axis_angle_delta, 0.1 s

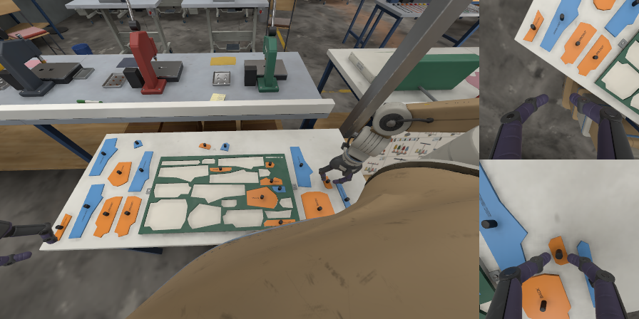R 164 -488 30, 0 0 -100, -71 -71 0, 26, tips 0 -22 146, 0 21 147. L 330 363 184, 0 0 -100, 19 -98 0, 33, tips 0 25 146, 0 -25 147. Base. Head -28 56. Camera 79 -34 604, 49 -26 -83, -47 -88 0

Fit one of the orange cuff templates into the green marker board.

right position: -0.1 0.0 -0.8; rotation: 0.27 -0.96 -0.12 0.1; gripper: 1.8; thumb: 0.0 0.4 0.0; index: 0.0 -0.5 0.0
left position: 0.0 0.0 0.0; thumb: 0.0 0.0 0.0; index: 0.0 0.0 0.0
base: 0.0 0.0 0.0
